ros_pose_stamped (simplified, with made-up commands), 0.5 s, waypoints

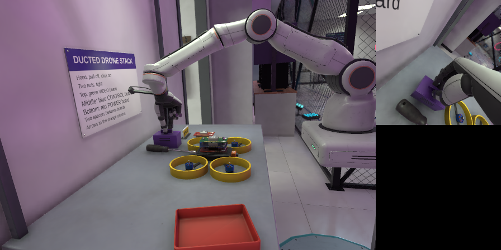R 780 -54 948, 1 -3 -100, 6 -100 3, 7, tips 22 51 176, 33 80 178, 9 80 178, -14 57 87, -30 57 78. Base. Camera 383 887 1215, 28 -93 -25, -96 -27 -8
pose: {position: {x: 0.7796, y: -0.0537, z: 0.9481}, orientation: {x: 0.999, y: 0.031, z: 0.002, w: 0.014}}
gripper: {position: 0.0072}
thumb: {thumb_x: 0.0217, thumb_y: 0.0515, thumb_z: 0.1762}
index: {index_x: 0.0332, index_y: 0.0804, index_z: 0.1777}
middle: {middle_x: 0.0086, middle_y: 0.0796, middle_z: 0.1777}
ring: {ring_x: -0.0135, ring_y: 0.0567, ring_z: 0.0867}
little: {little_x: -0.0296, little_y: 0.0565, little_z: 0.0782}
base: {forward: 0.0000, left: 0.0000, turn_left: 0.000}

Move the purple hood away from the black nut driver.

pose: {position: {x: 0.7837, y: -0.0608, z: 0.9601}, orientation: {x: 0.999, y: 0.027, z: -0.001, w: 0.016}}
gripper: {position: 0.0000}
thumb: {thumb_x: 0.0227, thumb_y: 0.0684, thumb_z: 0.1702}
index: {index_x: 0.0316, index_y: 0.0719, index_z: 0.1745}
middle: {middle_x: 0.0080, middle_y: 0.0703, middle_z: 0.1732}
ring: {ring_x: -0.0146, ring_y: 0.0584, ring_z: 0.0803}
little: {little_x: -0.0302, little_y: 0.0584, little_z: 0.0733}
base: {forward: -0.0001, left: 0.0001, turn_left: 0.000}
